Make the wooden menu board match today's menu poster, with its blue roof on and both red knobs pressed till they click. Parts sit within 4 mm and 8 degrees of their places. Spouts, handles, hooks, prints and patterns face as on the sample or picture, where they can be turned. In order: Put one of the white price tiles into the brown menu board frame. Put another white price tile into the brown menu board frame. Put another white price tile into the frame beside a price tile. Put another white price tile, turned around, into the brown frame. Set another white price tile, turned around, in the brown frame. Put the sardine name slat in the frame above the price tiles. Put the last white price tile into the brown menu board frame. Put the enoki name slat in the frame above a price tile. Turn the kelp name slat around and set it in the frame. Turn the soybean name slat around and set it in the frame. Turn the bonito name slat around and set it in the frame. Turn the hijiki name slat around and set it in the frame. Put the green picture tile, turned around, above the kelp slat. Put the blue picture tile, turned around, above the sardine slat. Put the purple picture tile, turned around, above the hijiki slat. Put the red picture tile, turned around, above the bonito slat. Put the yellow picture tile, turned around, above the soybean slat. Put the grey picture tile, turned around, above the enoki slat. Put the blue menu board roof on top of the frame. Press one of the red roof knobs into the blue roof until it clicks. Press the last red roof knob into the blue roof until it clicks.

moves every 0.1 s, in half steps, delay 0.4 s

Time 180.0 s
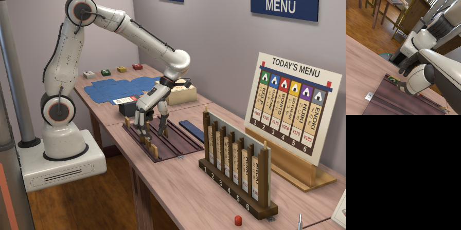C521 R473659620501600499408500460028t521542676i534590678m509591678r486557594l470555585e421535611

R498520499t500502501i500497501m500496501r500500502
R498508499t499502501i500497501r500500502l501500501
Rt500505500i500495500m500495500
Rt500505500i500494500m500494500
Rt500505500i500494500m500494500
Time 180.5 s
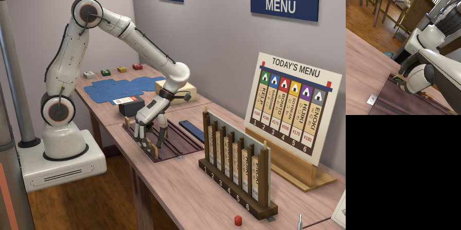C521 R472670617501600500409501459021t522546676i534588678m509588677r486557593l469555584e425537612

Rt500505500i500494500m500494500
R500496500t500501499i500498499m500499499
R500478500t500507497i499497498m500497498r500500499l500500499
R501458498500496500500t501513496i499495498m500495497r500500496l500500496
R506446494500484500500t502516495i498493498m500493497r500500496l501500496
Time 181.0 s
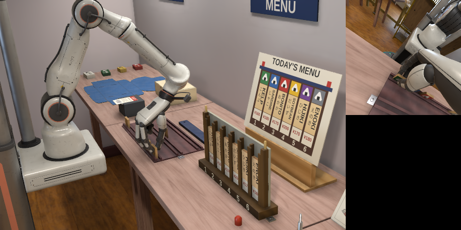C521 R472671617501600500409501459008t522551677i534580679m509580679r486557594l470555585e426537612

R515448490500472500500r500500496l501501496
R518460487499464502500i498492497r500500496l501501496
R518470487497462501500m499492497r500500496
R518474487498464499500r500501496l500501497
R518474487498464499500r500501496l500501497
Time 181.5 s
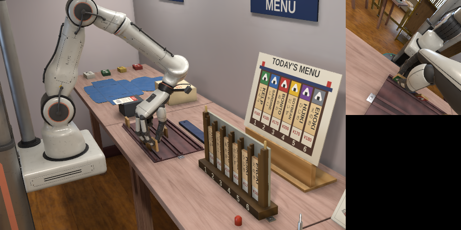C521 R473662616501600501412501452005t522553676i534579678m509579678r486557590l470555581e421535611

R519476486497462501500
R518476487499462502500r499501496l500501497
R518476487500464500500
R518474487498464499500
R518474487498464499500r500502499l500501499
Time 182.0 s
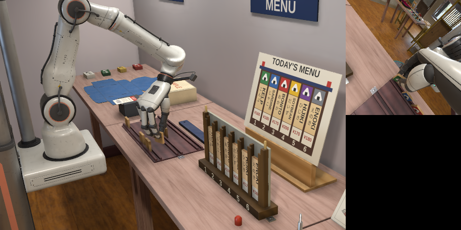C521 R478654613500600501434501425005t522553676i533579678m509579678r486558584l470557575e415533610

R518476487498464499500
R518474487498464499500
R518474487501464498500r499502499
R517474486500462500500
R517474486498464499500
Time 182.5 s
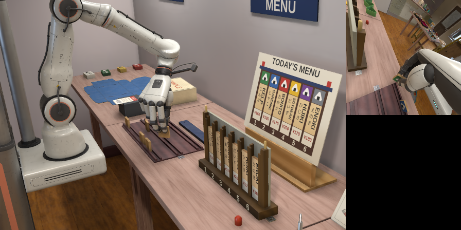C521 R484646609499600500467500405005t522553676i533579678m509579678r486560580l469559572e408531608

R518474489499464497500
R518476487501464498500
R518474487500464500500
R518474487498464499500
R520474488499464497500
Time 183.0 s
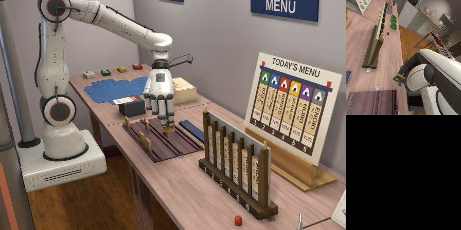C521 R489640607499600500498500400005t522553676i533579678m509579678r485561579l469559572e400529605

R518476487499464497500
R518476487498464499500
R518476487500464500500
R520476488501464498500
R519478486501464498500
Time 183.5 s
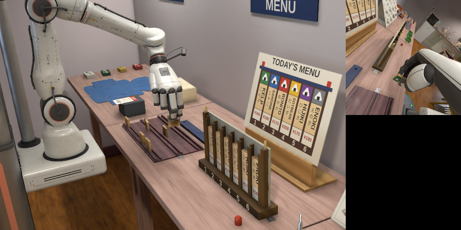C521 R494633603499600499533500406005t522553676i533579678m509579678r485561579l469559572e391528601

R519478486499462497500
R519478486499462497500
R518478487501464498500
R521478487501464498500
R521478487502464497500
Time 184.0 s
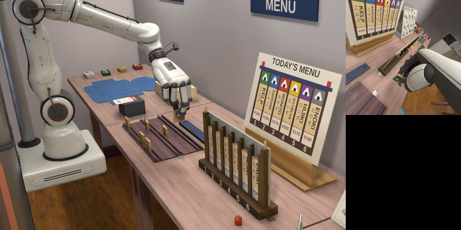C521 R500627600499600499563500423005t522553676i533579678m509579678r485561579l469559572e382529598

R519480486502464497500
R520482484501464498500
R522484485501466498500
R522484485501466498500
R521484482501464498500
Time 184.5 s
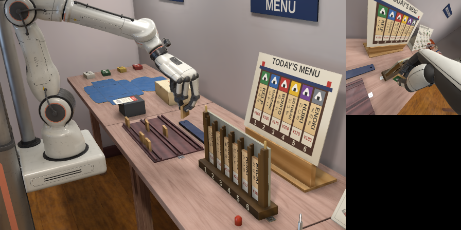C521 R505622596500600499586499450005t522553676i533579678m509579678r485561579l469559572e375530598

R523486483501464498500
R523488483501464498500
R524490481501464498500
R525492480502464497500
R525498480502462497500
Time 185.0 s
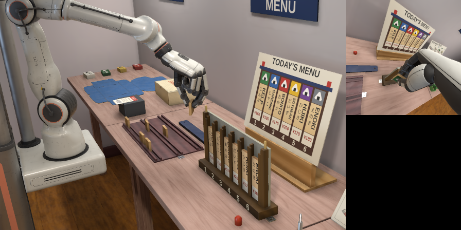C521 R511617592500600498598499482005t522553676i533579678m509579678r485561579l469559572e377529601

R528502479501462498500
R532506479500464500500
R534508480503468499500
R529508484503474499500
R522506489501480498500
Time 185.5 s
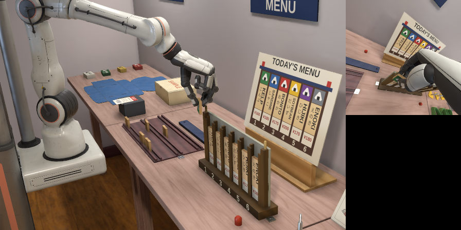C521 R519616586502600499598498520005t522553676i533579678m509579678r485561579l469559572e389528600

R510502494
hold
hold
hold
hold
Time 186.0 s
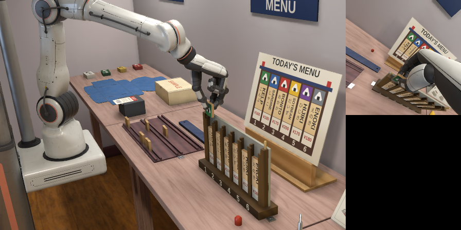C521 R526618583502600500591498541005t522553676i533579678m509579678r485561579l469559572e400529596

hold
hold
R496498503
hold
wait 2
R503502502498498499500t501514496i499493498m499492496
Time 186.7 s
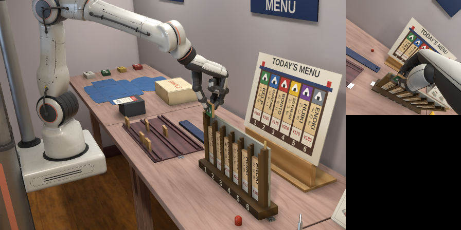C521 R526618583503600500591498540005t522553676i533579678m509579678r485561579l469559572e401529596

R507504504498496499500
R505508503
R502510501
R500514500
R500518500
R498518499
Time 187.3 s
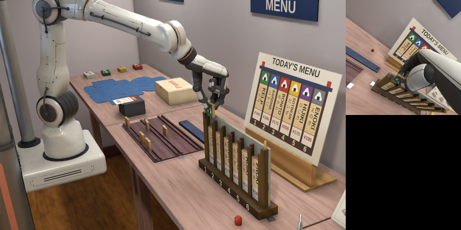C521 R527618583503600499591498542005t521553676i534579678m508579678r485561579l469559572e401529596

R497514501
R497506501
hold
hold
R498502499t500507498i499497499m500496498
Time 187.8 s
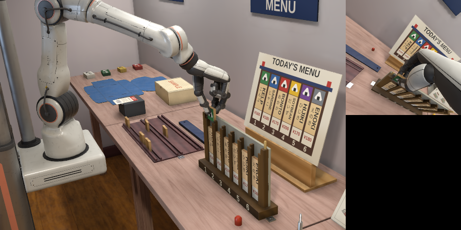C521 R527623583503600499591498542005t521553677i534579678m508579678r485561579l469559572e403530595

Rt500499500i500499500m500499500
Ri500501500m500501500
Rt500499500i500502500m500502500
Rt500499500i500503500m500503500
R500502500t500498500i500504500m500503500
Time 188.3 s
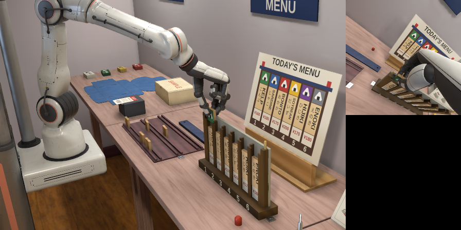C521 R527623583503600499591497542006t521552677i534579678m509579678r485561579l469559572e403530595

R500502500t500492500i500510500m500509500r500497504l501498504
Ri500509500m500512500r501496505l500498504
Rm500511501r500498509l501497508
Rm500503500r500499507l501499505
R497496501500502500500m500499500r500500506l501500504
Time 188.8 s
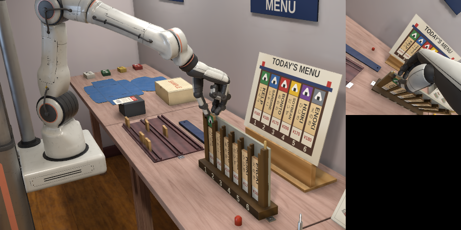C521 R527624583503600499591498542012t521549677i534583678m508581677r485561580l469559572e403530595

R497490501500508500500l501500502
R499482502500516500500r500500503l500500502
R496472503500526500500l500500502
R492466507500534500500r500500502l500500502
R482466515498536499500
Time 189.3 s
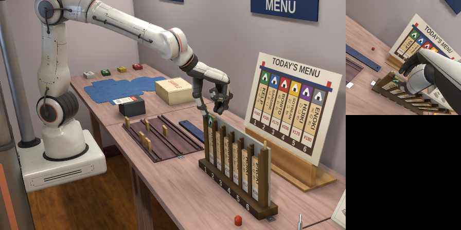C521 R527624583503600499591498541028t521542677i534591678m508592678r486557591l469556581e403530595

R473472524497538501500l501499501
R466480529499538502500
R464484532499536502500
R464490532499536502500
R465492531499538502500
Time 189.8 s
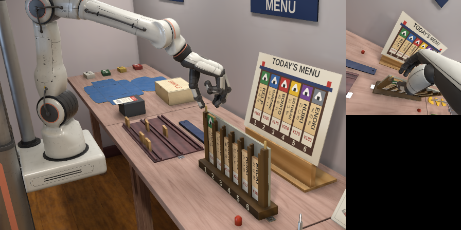C521 R525616586503600499599498514028t521542677i534591678m508591678r486557594l469556584e394529599

R465496531499538502500
R466498529499536502500
R468500528499536502500
R468504528501538503500
R468506528501538503500
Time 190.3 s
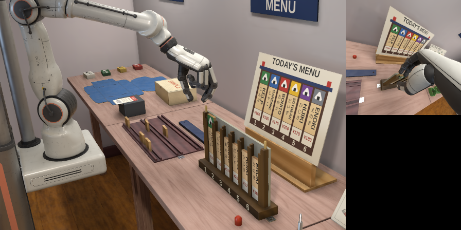C521 R515613594502600498597498477028t521542677i534591678m508591678r486557594l470555584e380529601

R468508525500538504500
R469510526498538503500
R469512526498538503500
R469516526501538503500
R470516525503538504500
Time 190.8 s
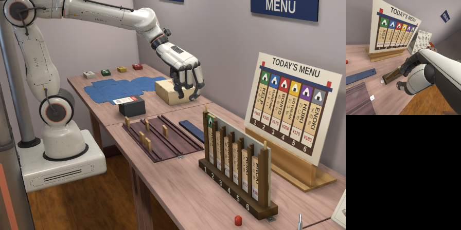C521 R507613602502600499583498445028t521542677i534591678m508591678r486557594l470555584e375530598

R470518525500538504500
R472518526500538504500
R472520526500538504500
R471522523503538504500
R471524523503538504500
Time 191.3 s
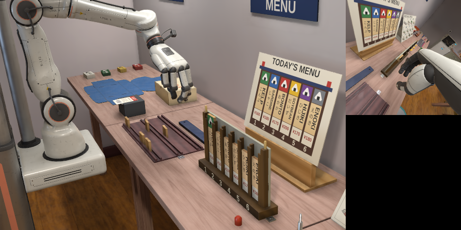C521 R499617609502600499558498419028t521542677i534591678m508591678r486557594l470555584e379529597

R471524523501538503500
R473526524501538503500
R472526521501538503500
R472528521503538504500
R474528522503538504500
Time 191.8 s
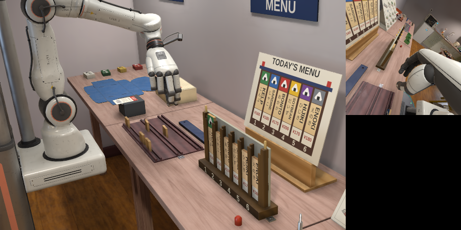C521 R491622615501600499526499403028t521542677i534591678m508591678r486557594l470555584e388528600

R474528522501538503500
R472530521501538503500
R473530519501538503500
R475530520502538501500
R475530520502538501500
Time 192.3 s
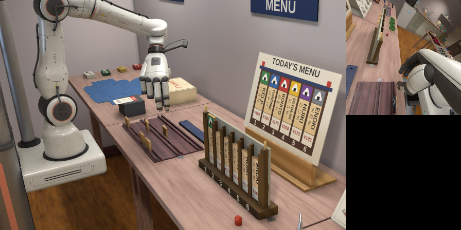C521 R485629621501600499490499401028t521542677i534591678m508591678r486557594l470555584e398529605

R475532520502538501500
R476532519502538501500
R476532519502538501500
R477534517502538501500
R477534517502536501500
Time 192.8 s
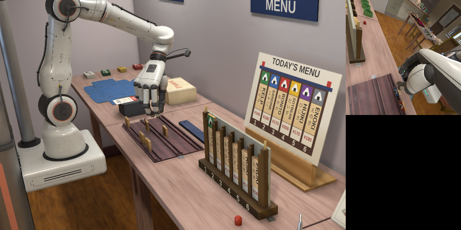C521 R478638627501600499455499411028t521542677i534591678m508591678r486557594l470555584e406531611

R476534519503536499500
R476534519503536499500
R480532516502536501500
R482530515502532501500
R484526512503526499500
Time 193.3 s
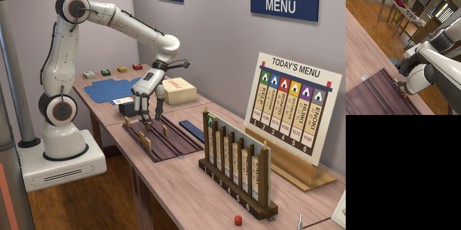C521 R471647633501600499427500432028t521542677i534591678m508591678r486557594l470555584e413533614

R486520508503520499500
R492510502503512499500
hold
hold
hold
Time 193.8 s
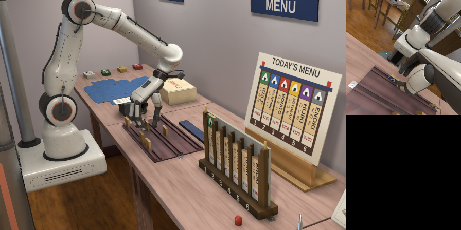C521 R466657638501600499409500458028t521542677i534591678m508591678r486557594l470555584e418535616

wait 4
R499500497
hold
hold
hold
R495516488t500502500i500499500
R491532479t501507498i500497499m500498499r500500498l500500499
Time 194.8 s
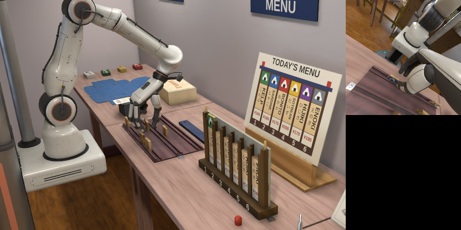C521 R466657637501600500408501460028t521542677i534591678m508591678r486557594l470555584e418535615

R491542479t500503500i500498500m500498500r500499500l500500501
R494542485502498501500t500503500i500498500l500501500
R498538492t500507498i499496499m500497499r500501497l500501498
R497534496500500500500t500501500i500497500m500496500r500501500l501500500
R498522499t500502501i500496501m500496501r500500501
R498510499i501497501m501497501l500500501
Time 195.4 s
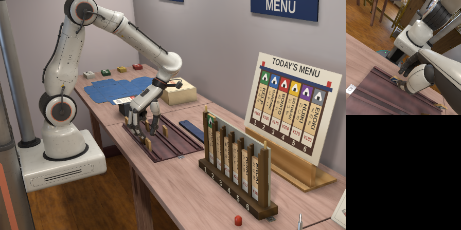C521 R465664634501600500408501460022t522546676i534589678m508590678r486557594l470555585e420535616

Rt500503500i500494500m501495500
Rt500505500i500493500m500494500
Rt500505500i500493500m500494500
Rt500499500i500498499m500494500
R498496499t500506498i499496498m500498498r500500499
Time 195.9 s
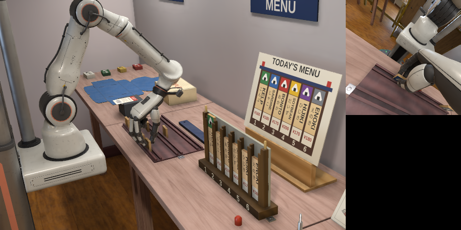C521 R465671634501600500409501459012t522550677i534583679m509584678r486557594l470556584e424537617

R501476498500498500500t501513495i498494497m499497497r500500496l501500497
R502454497500496500500t502519494i498492498m499496497l501501496
R510446490500484500500t502516495i498492497m499494497r500500496
R521448479500470500500r500500496l501501496
R525456475499464502500r500500496
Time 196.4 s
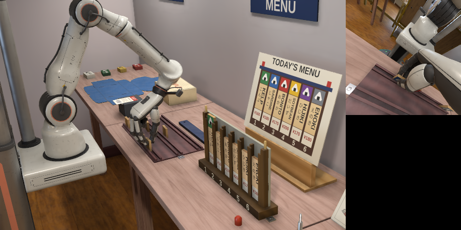C521 R465669634501600500409501459006t521552677i534578678m509579678r486557592l470556583e422537617

R525466475497462501500r500501496l500501497
R527472476498462499500r500501496l500501497
R527472476498462499500
R526472473497462501500r499501496l500501497
R525470475497462501500
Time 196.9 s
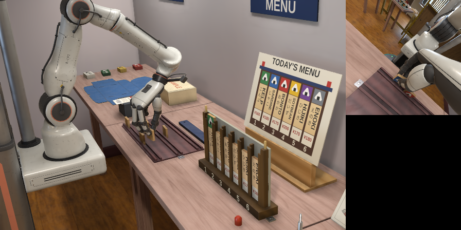C521 R469657629500600501420501440005t521553676i533578678m509580678r486557586l470557578e417534614

R525472475498462499500
R525472475498462499500r500502499l500501499
R528470474498462499500
R528470474498462499500
R525472475498462499500r499502499
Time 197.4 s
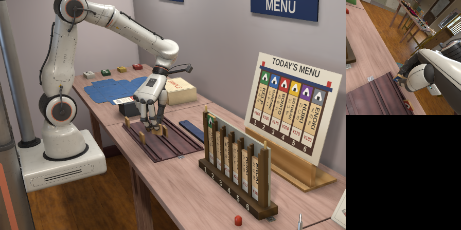C521 R476649623499600501446500416005t521553676i533578678m509580678r486558581l469559573e412532612

R525472475498462499500
R525472475498462499500
R525470475500462500500
R524470477501462498500
R525470475499462497500
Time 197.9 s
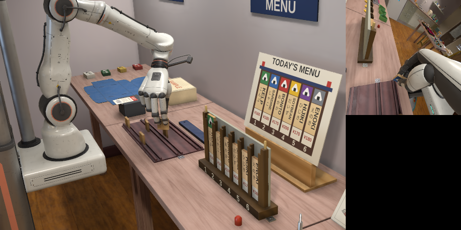C521 R485641616499600500484500401005t521553676i533578678m509580678r485561579l469560573e403530607

R525472475499464497500
R525472475498462499500
R525472475498462499500
R525474475499464497500
R526476473499464497500
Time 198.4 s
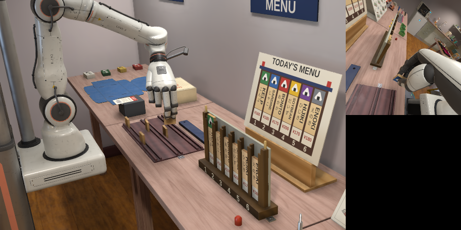C521 R491634610499600500517500401005t521553676i533578678m509580678r485561579l469560573e395529603

R526476473501462498500
R526476473501462498500
R526478473499462497500
R526480473499464497500
R527480472501464498500
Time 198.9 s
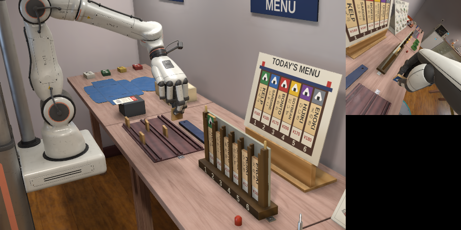C521 R498627603499600499550499414005t521553676i533578678m509580678r485561579l469560573e386529599

R527482472502462497500
R527484472502462497500
R526484471499462497500
R526486469499464497500
R526486469502464497500
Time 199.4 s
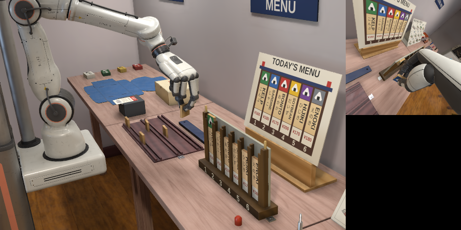C521 R506621596499600499577500437005t521553676i533578678m509580678r485561579l469560573e379529598

R527488467502464497500
R527490467501464498500
R527492467501464498500
R527494467502464497500
R527494467502466497500
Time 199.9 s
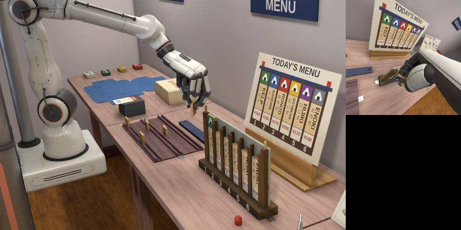C521 R513617588500600498595499469005t521553676i533578678m509580678r485561579l469560573e379529600

R528496465501464498500
R531500465501462498500
R535504467501464498500
R538506469503466499500
R535508474501470498500
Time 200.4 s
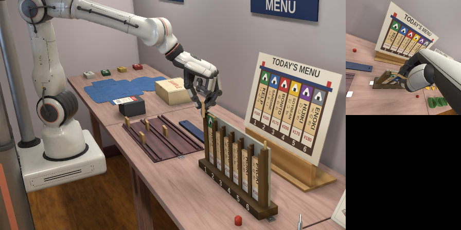C521 R521616579501600498600499503005t521553676i533578678m509580678r485561579l469560573e388528600

R529508482501478498500
R516504493501488498500
R505500498
hold
hold
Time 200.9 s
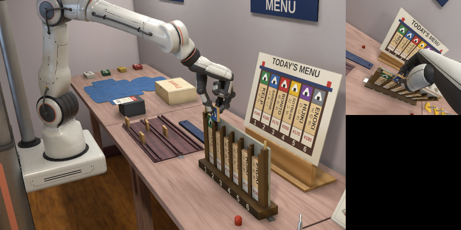C521 R531618570502600500594499535005t521553676i533578678m509580678r485561579l469560573e407531592

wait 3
R497498501
hold
hold
R501500503502502501500
R504504505506502501500
R503506504
R502510501
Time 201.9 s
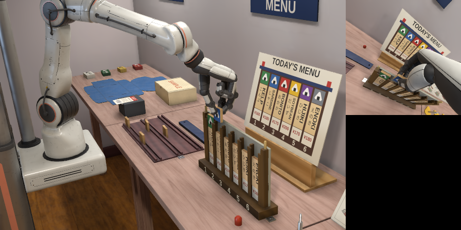C521 R532618570502600500593498537005t521553676i533578678m509580678r485561579l469560573e408531592

R500514500
R497518501
R497518501
R500514500
R500508500
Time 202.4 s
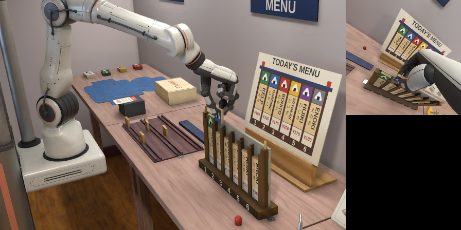C521 R533619571502600503593498536005t521553676i533578678m509580678r485561579l469560573e410531591

R497500501
hold
hold
R499500502t501511497i499493498m500495498
Rt500504499i500498499m500498499
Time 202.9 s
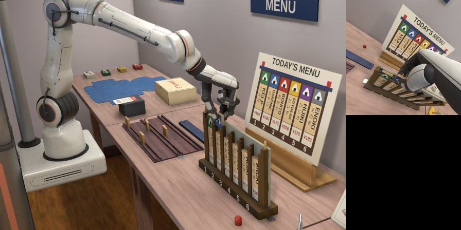C521 R533624571502600503593497536005t521553676i533578678m508580677r485561579l469560573e411532591

Rt500499500i500501500m500501500
Rt500499500i500502500m500502500
R498500499t500499500i500502500m500503500
Rt500498500i500502500
Rt500495500i500507500m500506501r500499502l500499502
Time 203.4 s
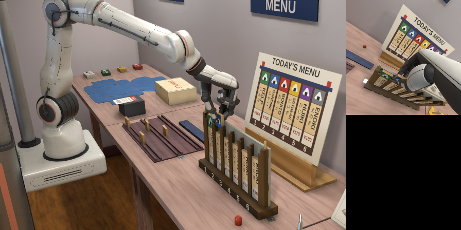C521 R533624571502600503593497536006t521552677i534579678m509580677r485561579l469560573e411532591

Rt501492500i500510500m500512501l500500504
Rm500512501r500497508l501498505
Rm500505500r500498505l502496508
Rm500499500r501496506l502496505
R497494501500504500500m500497500r500498505l501498504
